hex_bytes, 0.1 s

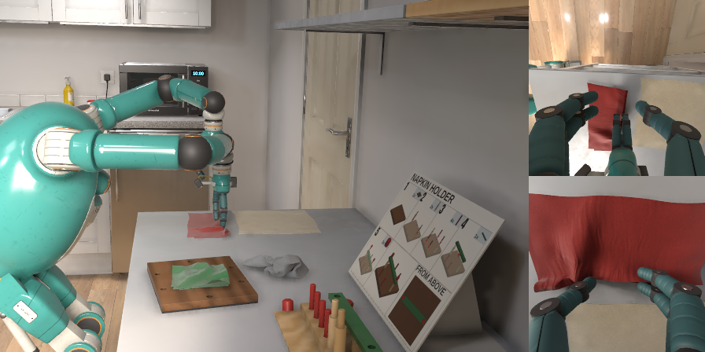R -119 539 1775, 0 100 0, -19 0 98, 57, tips 0 -38 145, 12 36 146, -12 37 147. L -157 426 1909, 0 100 0, 99 0 15, 52, tips 0 35 145, 12 -34 147, -12 -34 147. Base. Camera 559, 1 22 98, 100 -3 0

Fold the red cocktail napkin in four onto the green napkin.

80080080C8008008008B2800800800800800800800800800800800800800800800966800800800800800800800800800800800800
